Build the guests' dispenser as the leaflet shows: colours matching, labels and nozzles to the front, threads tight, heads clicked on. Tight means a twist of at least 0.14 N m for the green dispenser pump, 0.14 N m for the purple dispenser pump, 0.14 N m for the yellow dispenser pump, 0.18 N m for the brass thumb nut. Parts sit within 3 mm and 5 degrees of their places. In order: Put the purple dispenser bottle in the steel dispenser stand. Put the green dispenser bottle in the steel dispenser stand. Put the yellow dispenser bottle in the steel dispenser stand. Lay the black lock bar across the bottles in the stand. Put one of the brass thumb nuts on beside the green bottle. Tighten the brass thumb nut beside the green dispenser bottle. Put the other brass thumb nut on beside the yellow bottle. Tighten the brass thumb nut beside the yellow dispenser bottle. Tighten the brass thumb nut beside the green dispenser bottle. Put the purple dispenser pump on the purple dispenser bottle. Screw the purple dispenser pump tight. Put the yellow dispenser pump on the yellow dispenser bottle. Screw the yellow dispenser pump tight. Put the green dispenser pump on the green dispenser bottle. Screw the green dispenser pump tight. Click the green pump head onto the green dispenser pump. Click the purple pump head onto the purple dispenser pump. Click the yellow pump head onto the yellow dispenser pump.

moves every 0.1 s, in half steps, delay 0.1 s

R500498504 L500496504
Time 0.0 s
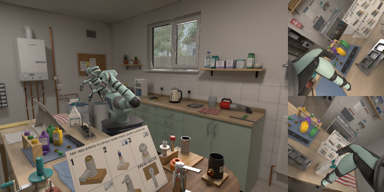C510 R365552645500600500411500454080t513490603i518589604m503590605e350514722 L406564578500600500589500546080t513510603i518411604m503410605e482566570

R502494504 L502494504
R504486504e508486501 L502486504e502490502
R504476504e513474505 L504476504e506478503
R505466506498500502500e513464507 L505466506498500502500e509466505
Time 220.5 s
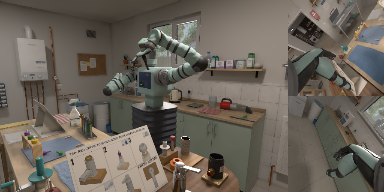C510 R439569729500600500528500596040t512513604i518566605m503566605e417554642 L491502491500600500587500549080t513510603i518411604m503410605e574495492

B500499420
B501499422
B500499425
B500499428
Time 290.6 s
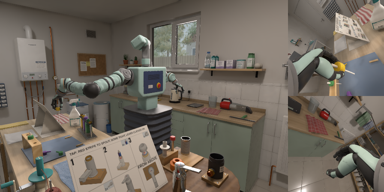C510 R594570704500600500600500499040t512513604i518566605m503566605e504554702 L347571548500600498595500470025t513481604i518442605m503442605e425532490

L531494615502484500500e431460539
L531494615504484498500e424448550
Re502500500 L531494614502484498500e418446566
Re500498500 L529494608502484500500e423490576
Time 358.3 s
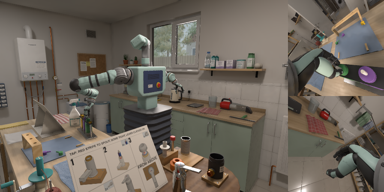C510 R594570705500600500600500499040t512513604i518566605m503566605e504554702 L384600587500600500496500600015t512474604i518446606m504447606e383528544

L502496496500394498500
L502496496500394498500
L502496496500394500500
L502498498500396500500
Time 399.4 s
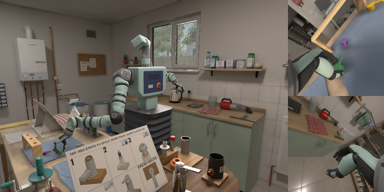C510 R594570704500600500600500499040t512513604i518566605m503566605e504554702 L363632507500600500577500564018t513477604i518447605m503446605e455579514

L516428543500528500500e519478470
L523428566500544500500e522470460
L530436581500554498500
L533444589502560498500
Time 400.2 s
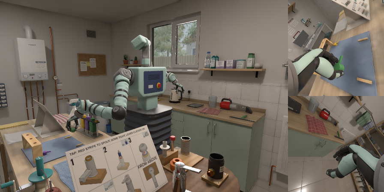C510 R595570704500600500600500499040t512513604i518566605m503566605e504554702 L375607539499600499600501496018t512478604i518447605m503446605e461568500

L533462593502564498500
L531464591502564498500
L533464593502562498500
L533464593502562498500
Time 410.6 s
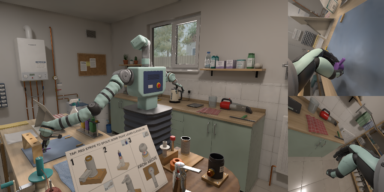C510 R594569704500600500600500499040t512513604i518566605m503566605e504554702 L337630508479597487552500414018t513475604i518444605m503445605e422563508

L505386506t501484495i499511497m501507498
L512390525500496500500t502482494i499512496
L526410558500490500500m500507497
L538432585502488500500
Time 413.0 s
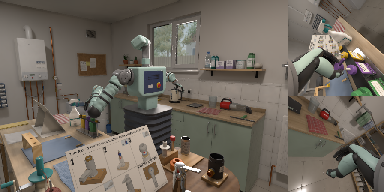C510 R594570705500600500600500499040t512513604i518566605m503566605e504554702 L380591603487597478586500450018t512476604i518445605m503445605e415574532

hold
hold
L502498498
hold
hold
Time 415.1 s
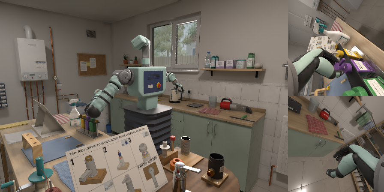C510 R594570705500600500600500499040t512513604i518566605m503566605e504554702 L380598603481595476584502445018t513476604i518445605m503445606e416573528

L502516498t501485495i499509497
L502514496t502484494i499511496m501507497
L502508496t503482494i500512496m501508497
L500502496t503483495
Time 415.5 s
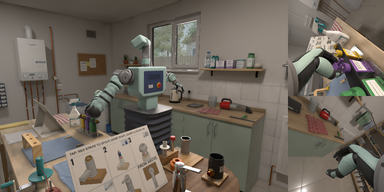C510 R595570705500600500600500499040t512513604i518566605m503566605e504554702 L380599603481595476584503445017t512475604i517445605m503445605e416573528

L500494496
L502490496
L502486498
L502486498t501485495i498511497m500508497
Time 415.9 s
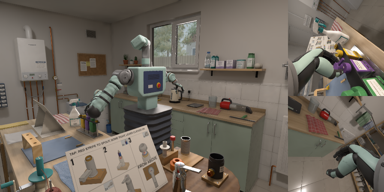C510 R594570705500600500600500499040t512513604i518566605m503566605e504554702 L380599603482595476584502445017t513475604i519445605m503445606e416573528

Lt501483494i498512496m500509496
hold
hold
Lt501487496i499509497m501506497
Lt500496499i500503499m500502499
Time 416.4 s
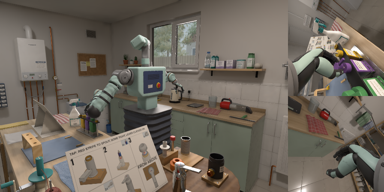C510 R594569705500600500600500499040t512513604i518566605m503566605e504554702 L380598603482595476584502445018t514475604i518445605m503445606e416573528

Lt500501500i500499500m500499500
Lt500501500i500499500m500499500
Lt500502500i500499500m500498500
Lt500502500i500499500m500498500
Lt500506500i500495500m500494500
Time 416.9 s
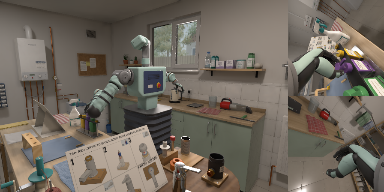C510 R594570705500600500600500499040t512513604i518566605m503566605e504554702 L380597602481595476584502445022t514477604i518442605m503443606e416573528

Lt499509500i500491500m500492500
Lm500494499
Li500497500
Li500501500
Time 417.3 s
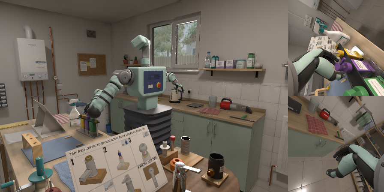C510 R594570705500600500600500499040t512513604i518566605m503566605e504554702 L380597603482595476584502445037t513485605i518434605m503436606e416573528

hold
hold
hold
L500492500
L500476500e492498505
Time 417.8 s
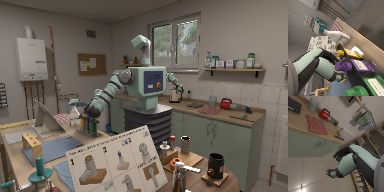C510 R594570705500600500600500499040t512513604i518566605m503566605e504554702 L380597603482595476584502445039t513487604i518435605m503435605e416573528

L498460496e488494505
L474452476502498500500
L443454455502496500500
L424476439500494498500
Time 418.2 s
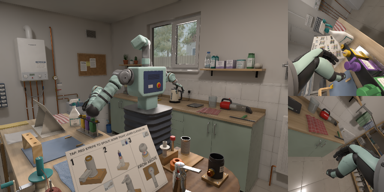C510 R594570705500600500600500499040t512513604i518566605m503566605e504554702 L376589599482596476584503446039t513487604i518435605m503435605e414571528

L413498430500494498500
L408508427502494498500
L406512427502492500500
L407514429502492500500
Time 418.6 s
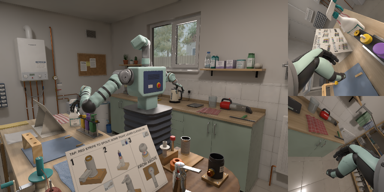C510 R594570705500600500600500499040t512513604i518566605m503566605e504554702 L356589584486596476587501450039t513487604i518435605m503435605e412561517

L409516429502494500500
L409520429502494500500
L409522429502494500500
L413524430500494500500
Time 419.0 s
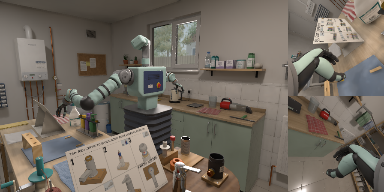C510 R594570705500600500600500499040t512513604i518566605m503566605e504554702 L335594568488597477589500455039t513487604i518435605m503435605e411556513

L417526436500494500500
L437526450500494502500
L463524467500496502500
L485514485
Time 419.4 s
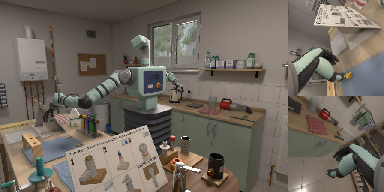C510 R594569705500600500600500499040t512513604i518566605m503566605e504554702 L319600555490597477591499459039t513487604i518435605m503435605e407554515

hold
hold
hold
hold
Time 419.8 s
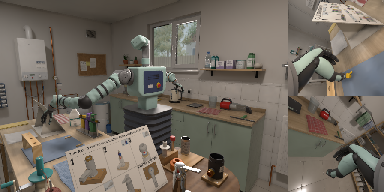C510 R594570705500600500600500499040t512513604i518566605m503566605e504554702 L318601554490597477591500459039t513487604i518435605m503435605e406554516

hold
hold
L502496502
hold
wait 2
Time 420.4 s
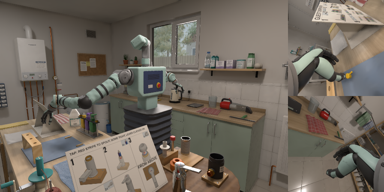C510 R594570705500600500600500499040t512513604i518566605m503566605e504554702 L318601555490597477591500459039t513487604i518435605m503435605e406555517

R502502500e496494504 L504500500
R502516500e487486513 L504514500e500514498
R504532500e484486520 L502530500e498526496
R502544500e484494520 L502542500e498536496
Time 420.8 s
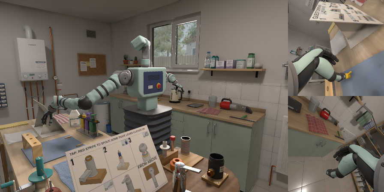C510 R594573705500600500600500499040t512513604i518566605m503566605e503552703 L318604555490597477591500459039t513487604i518435605m503435605e406556517

R502546500e486500517 L502546500e498538496
R502542500e490498517 L502542500e498534496
R502532500e494494519 L502530500e495528494
R504518500e496486520 L502514500e495520492
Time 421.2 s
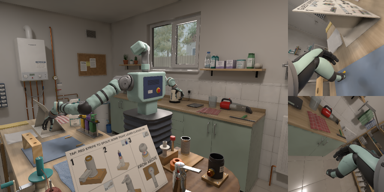C510 R594583705500600500600500499040t512513604i518566605m503566605e500551707 L318615555490597477591500459039t513487604i518435605m503435605e406564516

Re499480514 L502498498e497506494
hold
hold
hold
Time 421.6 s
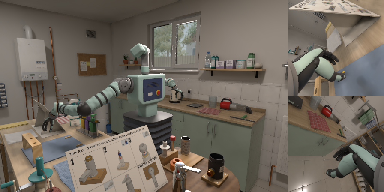C510 R594584705500600500600500499040t512513604i518566605m503566605e499548710 L318616555490597477591500459039t513487604i518435605m503435605e405566515

hold
L495476494
L484452481
L462450458
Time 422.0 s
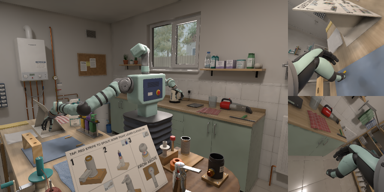C510 R594584705500600500600500499040t512513604i518566605m503566605e499548710 L317613554490597477591500459039t513487604i518435605m503435605e405565515

L441462435
L439498436
L451536449
L473566470500500502500
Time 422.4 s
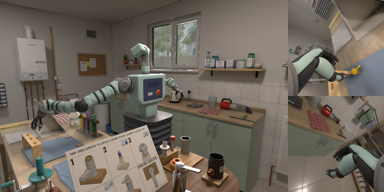C510 R594584705500600500600500499040t512513604i518566605m503566605e499548710 L305610541490597478591499459039t513487604i518435605m503435605e400560517

L493578491
L504564500
L506544501
L504520500
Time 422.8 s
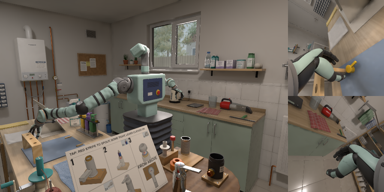C510 R594584705500600500600500499040t512513604i518566605m503566605e499548710 L302624538490597478591500459039t513487604i518435605m503435605e398566525

hold
L502498502
hold
L502500500
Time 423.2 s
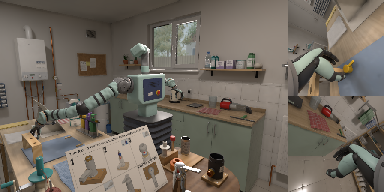C510 R594584705500600500600500499040t512513604i518566605m503566605e499548710 L302626539490597478591500459039t513487604i518435605m503435605e398567526

L504514500
L504530500
L502534500
L502528500
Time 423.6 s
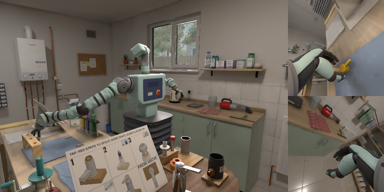C510 R594584705500600500600500499040t512513604i518566605m503566605e499548710 L303631539490597478591500459039t513487604i518435605m503435605e397569528

L502520500
L502512500
hold
L504498500
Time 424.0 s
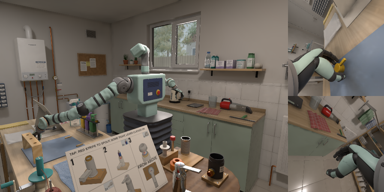C510 R594584705500600500600500499040t512513604i518566605m503566605e499548710 L302636539490597478591500459039t513487604i518435605m503435605e396570532

hold
hold
Lt500494500i500506500m500505500
Lt500489500i500512500m500511500
Lt500488500i500513500m500512500
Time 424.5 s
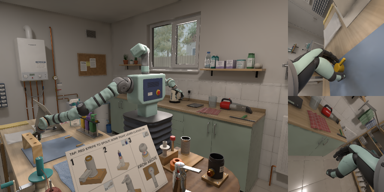C510 R594584705500600500600500499040t512513604i518566605m503566605e499548710 L302636539490597478591500459030t513482605i518440606m503439605e397570532

L502496500t500498500i500502500m500501500
Lt501492498i499505498m500501499
Lt501485495i499509496m501503498
Lt502480494i499513496m501507498
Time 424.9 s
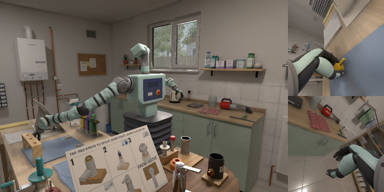C510 R594584705500600500600500499040t512513604i518566605m503566605e499548710 L302636539490597478591500459020t513477604i518445605m503443605e396570532

Lt501488497i500509498m500504499
L502486500m500504499
L502470500
L504446500i499509497
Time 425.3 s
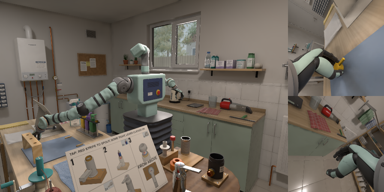C510 R594584705500600500600500499040t512513604i518566605m503566605e499548710 L302635539490597478591500459018t513476604i518446605m503444605e397570532

L502416500
L502396498t501488496m500505498
L504386500t501485495i499510496
L513386511502502498500t502483494i499511496m500506498
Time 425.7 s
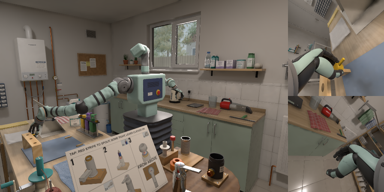C510 R594584705500600500600500499040t512513604i518566605m503566605e499548710 L302616538489597477591500459018t513476604i518446605m503444605e398565523

L529396531502504498500t502482494i499512496
L547416554500504500500
L566440574500506500500i500512496
L576460583500508498500
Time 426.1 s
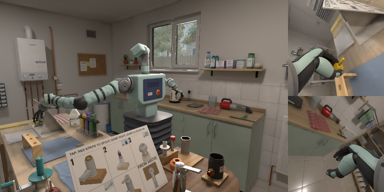C510 R594584705500600500600500499040t512513604i518566605m503566605e499549710 L309596547488597477590501456017t513475604i517446605m503444605e400555514

L579472587502508498500
L579480589502508498500
L581486591502508498500
L581488591502508498500
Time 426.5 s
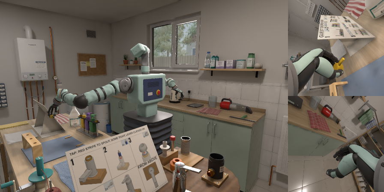C510 R594585705500600500600500499040t512513604i518566605m503566605e499549710 L326591567487597478587501451017t513475604i518446605m503444605e402552510

L579488589500508498500
L579488591500508498500e481516530
L579488591502508498500
L579490591502508498500
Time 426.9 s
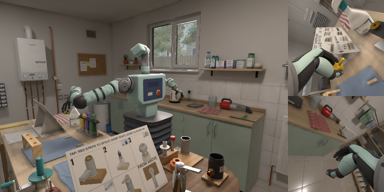C510 R594585705500600500600500499040t512513604i518566605m503566605e499549710 L343590587486597479584500446017t513475604i518446605m503444605e399554515

L581492591502508500500
L577494585502506500500
L568496574500506498500
L554502559500506498500
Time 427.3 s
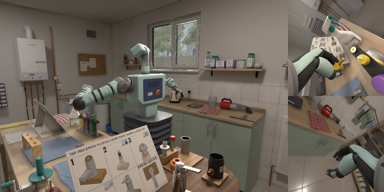C510 R594585705500600500600500499040t512513604i518566605m503566605e499549710 L360589606485597480582500442017t513475604i518446605m503444605e393559527

R502498498 L536508539
L520508520502502500500e502522522
L511502507
Lt502484494m501507497
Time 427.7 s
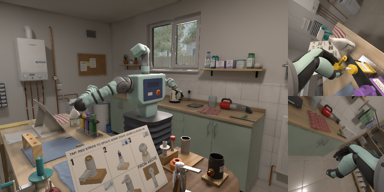C510 R594585705500600500600500499040t512513604i518566605m503566605e499549710 L366591614485597480580500440017t513475604i518446605m503444605e391563536

hold
hold
hold
L504512498502502500500
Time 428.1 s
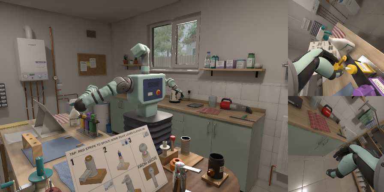C510 R594585705500600500600500499040t512513604i518566605m503566605e499548710 L366591614485597481580500440017t513475603i518446605m503444604e391564536

L508524497506504501500
L508522497
L504514498
L502512498
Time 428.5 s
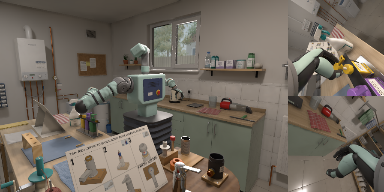C510 R594585705500600500600500499040t512513604i518566605m503566605e499548710 L367595614484597483579502439017t513475603i518446605m503444604e393566534

L502510500
L502506500
hold
hold
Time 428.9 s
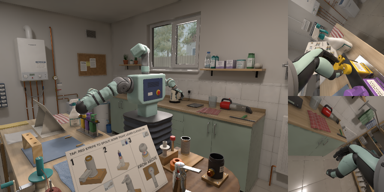C510 R594585705500600500600500499040t512513604i518566605m503566605e499549710 L367597614484597483579502439017t513475603i518446605m503444604e394567534

hold
hold
hold
L502496496
hold
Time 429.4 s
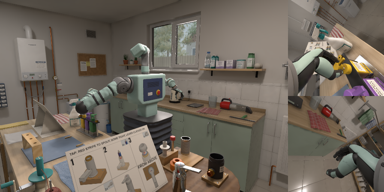C510 R594585705500600500600500499040t512513604i518566605m503566605e499548710 L367597614484597483579502439017t513475603i518446605m503444604e394567533

hold
L504504498
L504510498
L502512498
